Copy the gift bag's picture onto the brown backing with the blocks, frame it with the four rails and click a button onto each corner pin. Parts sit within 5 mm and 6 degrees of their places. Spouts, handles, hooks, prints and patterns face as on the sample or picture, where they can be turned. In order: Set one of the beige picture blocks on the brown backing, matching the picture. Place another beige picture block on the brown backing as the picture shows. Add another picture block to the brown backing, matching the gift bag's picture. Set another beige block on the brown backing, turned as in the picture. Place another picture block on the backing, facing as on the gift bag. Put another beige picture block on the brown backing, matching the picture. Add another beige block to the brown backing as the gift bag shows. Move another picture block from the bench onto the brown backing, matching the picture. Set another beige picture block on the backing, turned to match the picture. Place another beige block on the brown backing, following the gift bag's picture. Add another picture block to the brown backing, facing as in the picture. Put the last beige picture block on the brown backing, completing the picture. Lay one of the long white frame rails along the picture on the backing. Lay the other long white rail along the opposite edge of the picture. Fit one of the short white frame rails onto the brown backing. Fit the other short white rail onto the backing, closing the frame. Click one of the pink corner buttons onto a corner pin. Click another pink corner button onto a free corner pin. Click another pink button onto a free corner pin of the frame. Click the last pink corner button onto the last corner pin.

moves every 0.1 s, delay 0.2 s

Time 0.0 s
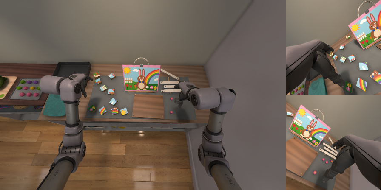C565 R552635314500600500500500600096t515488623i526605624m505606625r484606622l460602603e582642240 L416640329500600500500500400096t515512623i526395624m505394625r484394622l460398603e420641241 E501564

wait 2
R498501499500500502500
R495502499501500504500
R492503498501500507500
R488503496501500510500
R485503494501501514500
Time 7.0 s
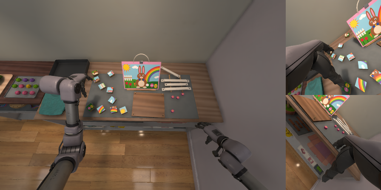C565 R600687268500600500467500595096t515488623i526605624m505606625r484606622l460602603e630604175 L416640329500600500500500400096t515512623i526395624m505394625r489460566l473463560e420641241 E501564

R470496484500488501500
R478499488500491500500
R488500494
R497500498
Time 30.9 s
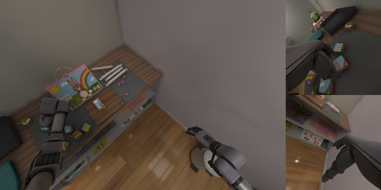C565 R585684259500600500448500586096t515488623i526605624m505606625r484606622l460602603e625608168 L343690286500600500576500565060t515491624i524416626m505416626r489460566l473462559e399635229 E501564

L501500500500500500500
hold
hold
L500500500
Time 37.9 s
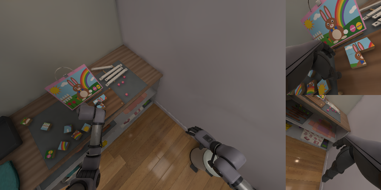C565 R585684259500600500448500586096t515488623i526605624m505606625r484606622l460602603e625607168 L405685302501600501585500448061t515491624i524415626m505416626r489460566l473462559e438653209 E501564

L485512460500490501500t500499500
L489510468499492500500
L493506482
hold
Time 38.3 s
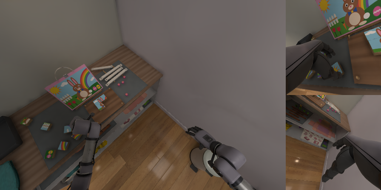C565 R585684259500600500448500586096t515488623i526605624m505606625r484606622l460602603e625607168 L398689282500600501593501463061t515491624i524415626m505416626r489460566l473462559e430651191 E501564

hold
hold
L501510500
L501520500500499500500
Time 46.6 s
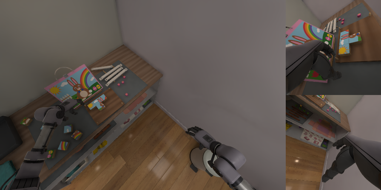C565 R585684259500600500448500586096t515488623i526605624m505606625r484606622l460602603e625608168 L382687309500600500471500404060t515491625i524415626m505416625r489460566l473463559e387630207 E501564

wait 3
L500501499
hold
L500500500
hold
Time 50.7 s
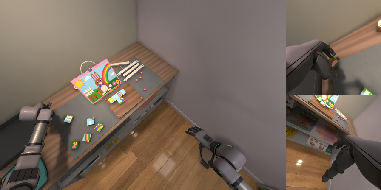C565 R585684259500600500448500586096t515488623i526605624m505606625r484606622l460602603e625608168 L331687303501600501583500445060t515491625i524415626m505416625r489460566l473463559e386628217 E501564

L486506499499489501500
hold
hold
L500501499500500500500
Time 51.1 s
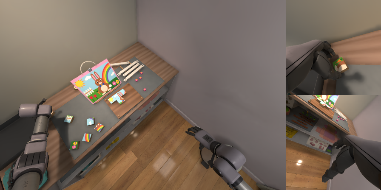C565 R585684259500600500448500586096t515488623i526605624m505606625r484606622l460602603e625608168 L318690302500600501597500475060t515491625i524415626m505416625r489460566l473463559e390627230 E501564

L500500500
hold
hold
hold
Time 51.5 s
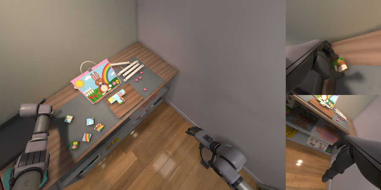C565 R585684259500600500448500586096t515488623i526605624m505606625r484606622l460602603e625608168 L318691301500600500597500476060t515491625i524415626m505416625r489460566l473463559e390627230 E501564

hold
L501500500
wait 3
B501499500
B510499500
B525500500
B540500500
B549500500
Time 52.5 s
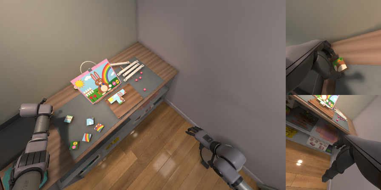C565 R585684259500600500448500586096t515488623i526605624m505606625r484606622l460602603e625607168 L318691301500600500597500476060t515491625i524415626m505416625r489460566l473463559e390627230 E501564

B550499500
B542499500
B529500500
hold
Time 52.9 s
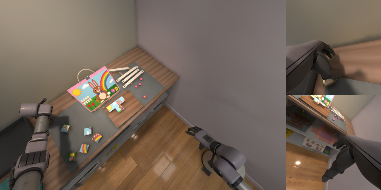C565 R585684260500600500448500586096t515488623i526605624m505606625r484606622l460602603e625608168 L318690302500600500597500476060t515491625i524415626m505416625r489460566l473463559e390628230 E501564

hold
hold
hold
hold
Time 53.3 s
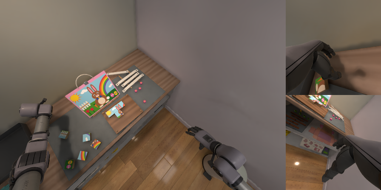C565 R585684259500600500448500586096t515488623i526605624m505606625r484606622l460602603e625608168 L318690302500600500597500476060t515491625i524415626m505416625r489460566l473463559e390627230 E501564

hold
hold
hold
L499498485
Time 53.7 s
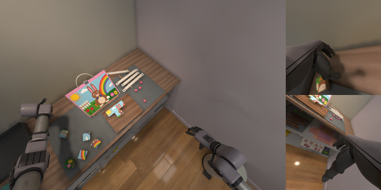C565 R585684259500600500448500586096t515488623i526605624m505606625r484606622l460602603e625608168 L318691302500600500597500476060t515491625i524415626m505416625r489460566l473463559e390628230 E501564

L497496469
L496496454500501500500
L497497449
L498502454500502499500
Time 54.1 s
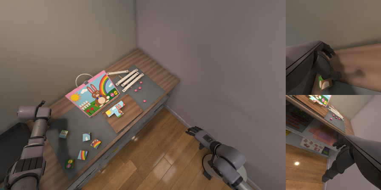C565 R585684259500600500448500586096t515488623i526605624m505606625r484606622l460602603e625608168 L318690296500600500597500476060t515491625i524415626m505416625r489460566l473463559e387627221 E501564

L499506462
L499504478
L500501493
hold
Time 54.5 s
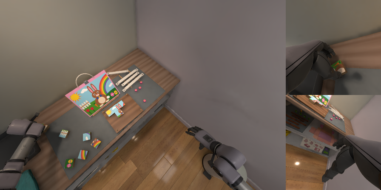C565 R585684259500600500448500586096t515488623i526605624m505606625r484606622l460602603e625607168 L317690277500600500597500474060t515491625i524415626m505416625r489460566l473463559e377618199 E501564

hold
hold
hold
L499500499
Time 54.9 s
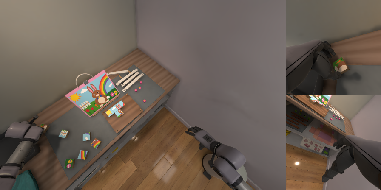C565 R585684259500600500448500586096t515488623i526605624m505606625r484606622l460602603e625608168 L317691275500600500597500474060t515491625i524415626m505416625r489460566l473463559e376616197 E501564

L498500499
hold
hold
hold
L501510500
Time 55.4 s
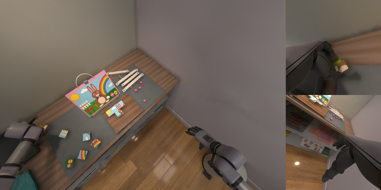C565 R585684259500600500448500586096t515488623i526605624m505606625r484606622l460602603e625608168 L316691275500600500597500474060t515491625i524415626m505416625r489460566l473463559e375616197 E501564

L501521500
L502526500500500501500
L501522501
L500513500
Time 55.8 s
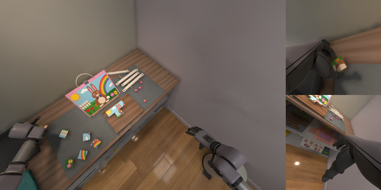C565 R585684259500600500448500586096t515488623i526605624m505606625r484606622l460602603e625608168 L317696275500600500597500474060t515491625i524415626m505416625r489460566l473463559e378620199 E501564

L500505500500500500500
hold
hold
Lt500499500i500501500m500502500
Lt500495500i500504500m500505500
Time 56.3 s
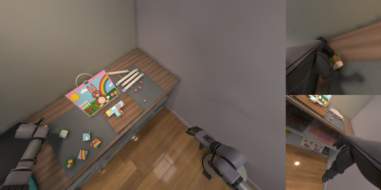C565 R585684259500600500448500586096t515488623i526605624m505606625r484606622l460602603e625608168 L317701275500600500596500474060t515491625i524415626m505416625r489460566l473463559e382625202 E501564

Lm500505500
Lt500496500i500505500m500505500
Lt500496500i500505500m500505500
Lt500496500i500505500m500505500
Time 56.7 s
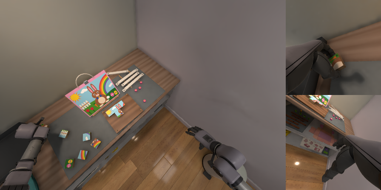C565 R585684259500600500448500586096t515488623i526605624m505606625r484606622l460602603e625608168 L317701275500600500596500474052t515487625i524419626m505420626r489460566l473463559e382625202 E501564

Lt500501500i499505500m500501500
L500498500t500497499i500502499m500502499
L500487500t501489498i500504499m500505498r500500498l500500498
L499475500t501481497i500506499m500507498r500500497
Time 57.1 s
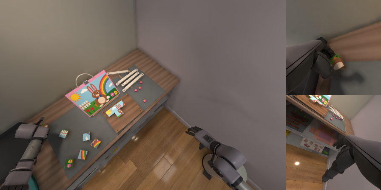C565 R585684259500600500448500586096t515488623i526605624m505606625r484606622l460602603e625608168 L317701275500600500596500474049t515487625i523424626m505423626r489460566l473463559e382625202 E501564

L499469500t501481497i499508499m500508498l500500497
L500470500i499509499m500509498r500500497
L500481500r500500497l500500498
L500493501l500500498
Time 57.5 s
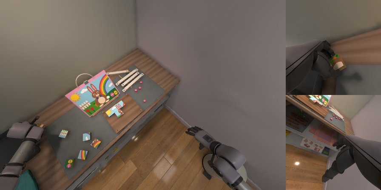C565 R585684259500600500448500586096t515488623i526605624m505606625r484606622l460602603e625608168 L317691275499600500596501474046t515484624i523423625m505424625r489460563l473463557e377618198 E501564

Lr500499497l500500498
hold
Lr500499497l500499498 B499499500
B496494500
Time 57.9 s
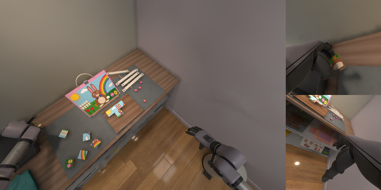C565 R585684259500600500448500586096t515488623i526605624m505606625r484606622l460602603e625608168 L317687275500600500596500474046t515485624i523424625m505424625r488459559l473463554e373613196 E501564

B491483500
Lr500499499l500499499 B485470500
B479459500
B475451500
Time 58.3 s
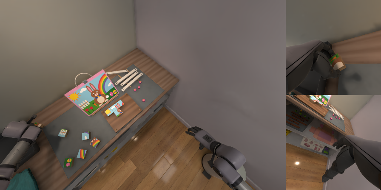C565 R584684259500600500448500586096t515488623i526605624m505606625r484606622l460602603e624608168 L316687275499600500596501474046t515485624i523424625m505424625r488458557l473462553e372613197 E501564

Ll500499499 B472446499
B470442499
B471444500
B473449500
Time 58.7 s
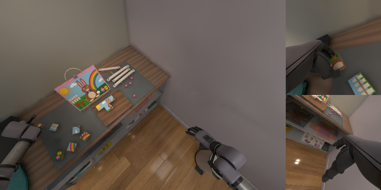C565 R585684259500600500448500586096t515488623i526605624m505606625r484606622l460602603e622608169 L317687275500600500596500474046t515485624i523424625m505424625r488457556l472460551e370613198 E501564

B476456500
B481465500
B488476500
B495488500
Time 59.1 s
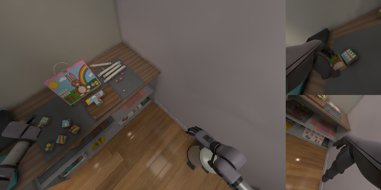C565 R585684259500600500448500586096t515488623i526605624m505606625r484606622l460602603e623607169 L317688275500600500596500474046t515485624i523424625m505424625r488457556l472460551e371613198 E501564

hold
hold
hold
hold
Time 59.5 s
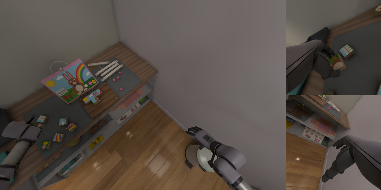C565 R585684259500600500448500586096t515488623i526605624m505606625r484606622l460602603e625608168 L317687275499600500596501474046t515485624i523424625m505424625r488457556l472460551e374613196 E501564

hold
hold
L513499506500496500500
L528499512500492500500
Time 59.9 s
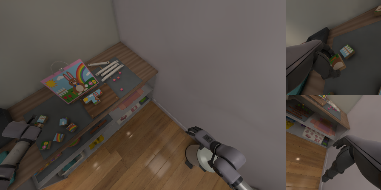C565 R585684259500600500448500586096t515488623i526605624m505606625r484606622l460602603e625608168 L317687275500600500596500474046t515485624i523424625m505424625r488457556l472460551e373613196 E501564

L542498519500488500500t503482498
L549496523500485500500
L556494526500483500500
L560495527500483500500
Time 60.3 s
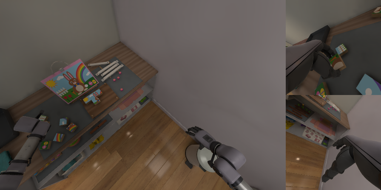C565 R585684259500600500448500586096t515488623i526605624m505606625r484606622l460602603e625608168 L329687280499600500599501486046t515485624i523424625m505424625r488457556l472460551e378619199 E501564

L559495527500483500500
L561495528500482499500
L559497528499482499500
L561499528499482500500t500482497
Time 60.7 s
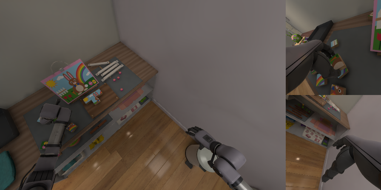C565 R585684259500600500448500586096t515488623i526605624m505606625r484606622l460602603e625608168 L353684292499600501599501511046t516485625i523424625m505424625r488457556l472460551e396637212 E501564

L559502527499483500500
L560504527500483500500
L560506527500483500500
L560508527500482500500
